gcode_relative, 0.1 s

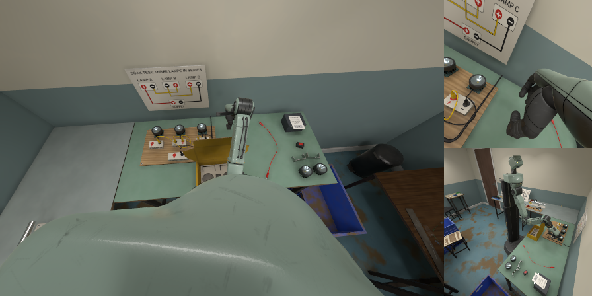R 637 161 181, -9 11 -99, 93 35 -4, 24, tips 22 26 129, 22 86 131, 8 53 89, -13 48 79. Base. Camera 94 20 850, 48 15 -86, 31 -95 0

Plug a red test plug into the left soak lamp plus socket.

G91 G1 X14.8 Y-18.2 Z-4.1 A1.8 B0.5 C-3.1 S24.0
